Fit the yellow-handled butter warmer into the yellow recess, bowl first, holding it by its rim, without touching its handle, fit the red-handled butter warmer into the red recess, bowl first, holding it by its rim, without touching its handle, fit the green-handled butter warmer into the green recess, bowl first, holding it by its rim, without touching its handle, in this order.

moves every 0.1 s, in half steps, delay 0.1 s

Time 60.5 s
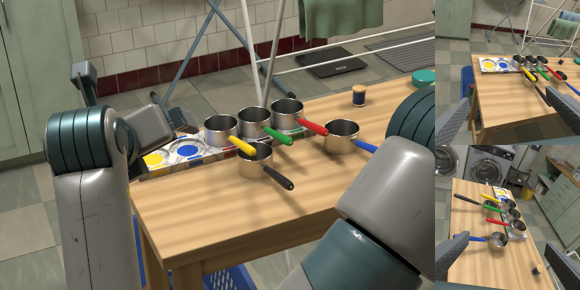C531 R595624535415551514499472596128e716643510 L469625454511555583591460514128e478653347

R503498499 L503498499
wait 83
L506504526498506506500
L512512559494514508500
L521520597492522514500
L525524618491528516496
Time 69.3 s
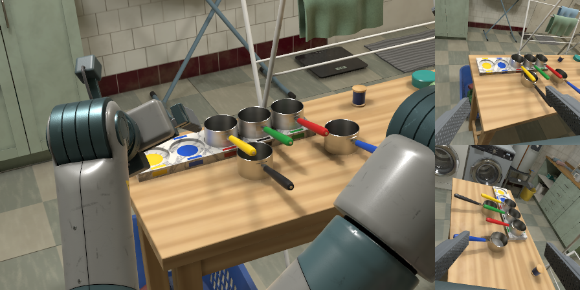C531 R595624535415551514499471596128e716643510 L470627462514557581593464510128e473649350

L528526626491530518500
L526526625490528520479
L524524616491526518500
L520522603491524516500e446434590
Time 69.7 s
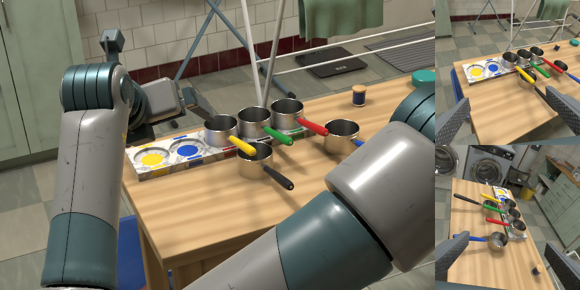C531 R595624535415551514499472596128e716643510 L473631480520563575596472498123e463639358

L519520596494522515483e464468602
L519520601494522515500e487516637
L520522610493524517483e503536661
L524522620491528518500e511536678
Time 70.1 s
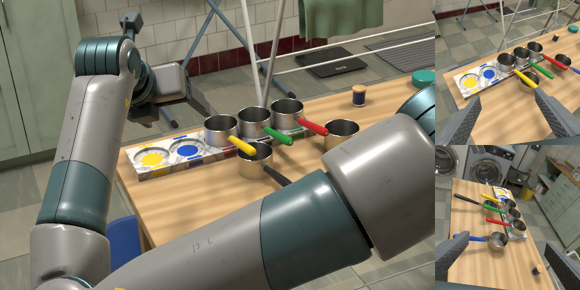C531 R595624535415551514499471596128e716643510 L476635499525569568597480485074e456633381

L527524628490530520482
L529526633490530520500
R502498496 L529526635489532521483
L527530634489532521500
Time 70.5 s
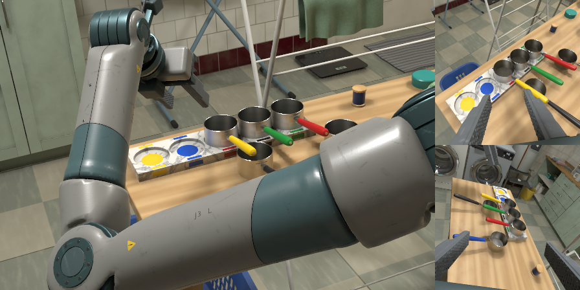C531 R595624535415551514499472596128e716643510 L480640520528576559594489469039e459635409

L527536634489532521487
L526546632489530521500
L524556627489530521500
L521568612492526518500
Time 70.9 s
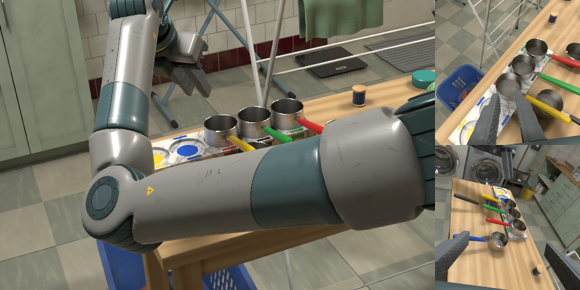C531 R595624535415551514499472596128e716643510 L484647542529583548588496453026e466631434

L517578596495518513500
L512582570499510508500
L506576544500504506500e537522537
L502558520
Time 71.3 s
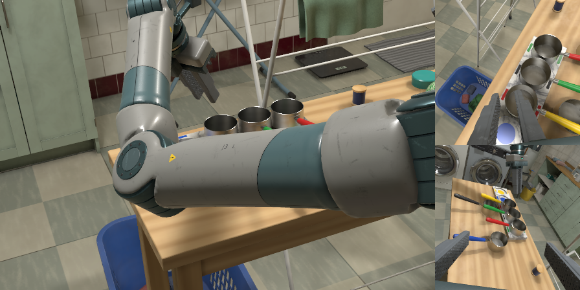C531 R595624535415551514499472596128e716643510 L486658554529585543584499446026e472630445

L501534507
R501498498
hold
hold
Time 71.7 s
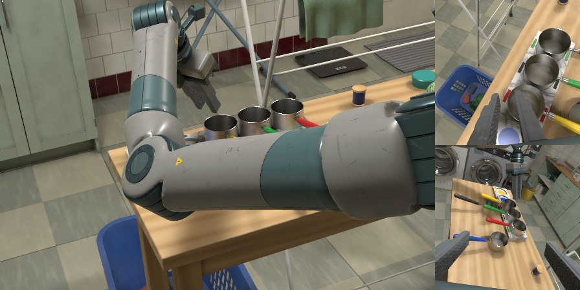C531 R595624535415551514499472596128e716643510 L486664556528586543584500446026e474633446

hold
hold
hold
L500496496
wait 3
L501502498
L501522498501500498500
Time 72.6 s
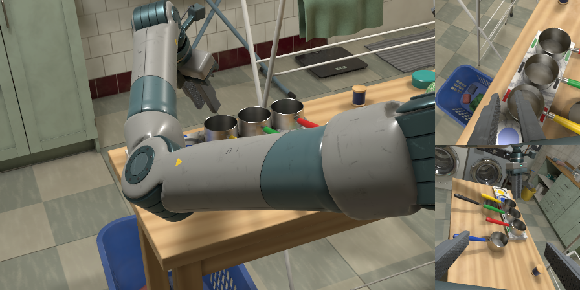C531 R595624535415551514499472596128e716643510 L486664556528586543584500446026e474633446

L501546498
L501558498
L499556497
L499540497
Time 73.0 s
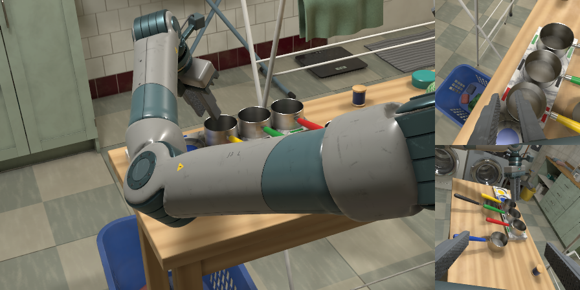C531 R595624535415551514499472596128e716643510 L486671556528585543584500446026e475637445

L501526498
hold
hold
hold
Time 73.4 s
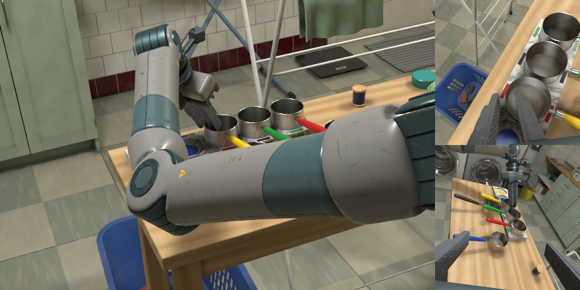C531 R595624535415551514499472596128e716643510 L486675556528585544584500446026e476638444

L501498498500500500474
hold
hold
hold
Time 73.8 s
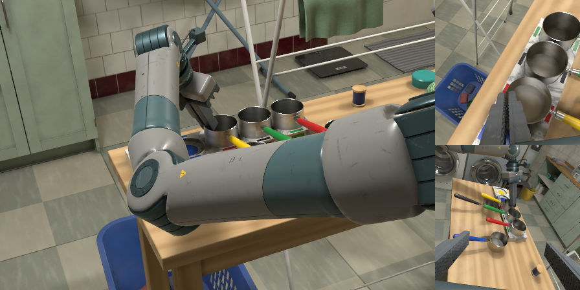C531 R595624535415551514499472596128e716643510 L486675556528585544584500446005e476638444

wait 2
L502476496
L502456496
L499440497
L499438497
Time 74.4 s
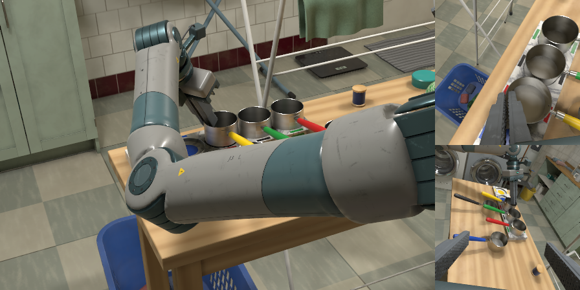C531 R595624535415551514499472596128e716643510 L486672556528585544584500446005e475637444

L499456497
hold
L501488498
hold
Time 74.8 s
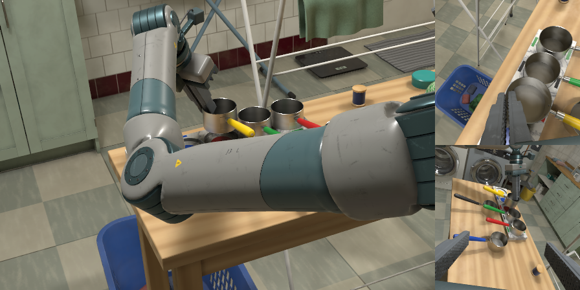C531 R595624535415551514499472596128e716643510 L486666556528586544584500446005e474633446

hold
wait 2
L477498488
L449498477
L414498462e479490476
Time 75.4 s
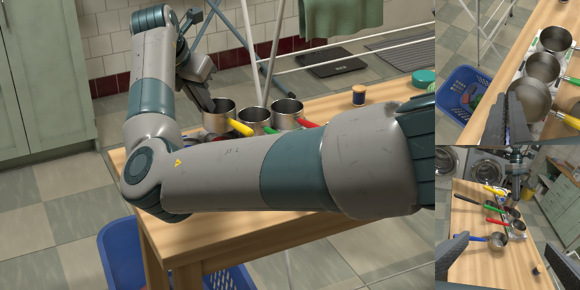C531 R595624535415551514499472596128e716643510 L483665555528586543584500446005e473633444

L392498453
L379498448
L374498448
L384504452
